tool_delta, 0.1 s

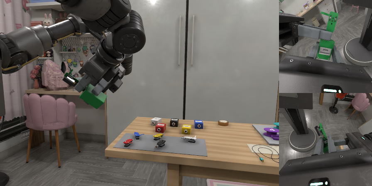R -155 69 606, -63 61 48, 28 -39 87, 15. L -130 99 617, -34 43 -84, -61 58 54, 40. Camera 348, 0 15 99, 100 0 0

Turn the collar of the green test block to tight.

R500499501496501500485 L501500499500500500460
